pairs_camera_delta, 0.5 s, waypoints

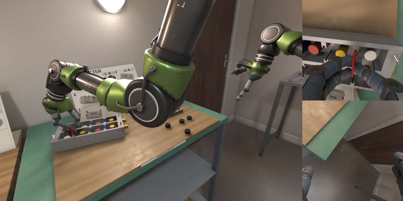R 415 -78 696, -15 44 88, 16 -87 46, 126, tips 0 -75 146, 12 74 147, -12 74 147. L -324 106 591, 10 80 59, -95 26 -19, 0, tips 0 9 144, 12 -7 146, -12 -6 146. Base. Camera 404, -6 -92 -38

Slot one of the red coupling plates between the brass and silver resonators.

R: position x=+0 y=+0 z=+0 index index_x=+0 index_y=+0 index_z=+0 middle middle_x=+0 middle_y=+0 middle_z=+0 | L: position x=+0 y=+11 z=+8 rotation rx=-3.6 ry=+0.7 rz=-1.1 thumb thumb_x=+0 thumb_y=-19 thumb_z=-10 index index_x=+0 index_y=+16 index_z=-8 middle middle_x=+0 middle_y=+17 middle_z=-9 | base forward=+0 left=+0 turn_left=+0.0
